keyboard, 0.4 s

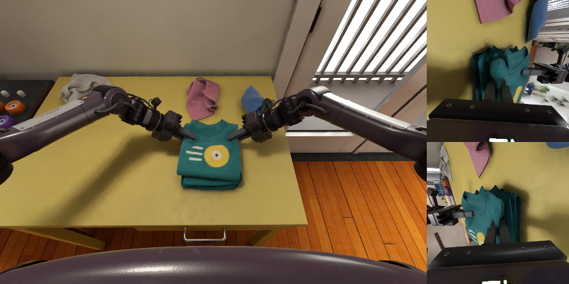R 68 583 406, -76 64 0, 64 76 -1, 7. L -79 582 407, 76 65 0, 65 -76 0, 10. Base. Head 0 56. Camera 1419, 0 83 56, 100 0 0

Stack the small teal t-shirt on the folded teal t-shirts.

R> d1 r5 z16 L> a1 r5 z18
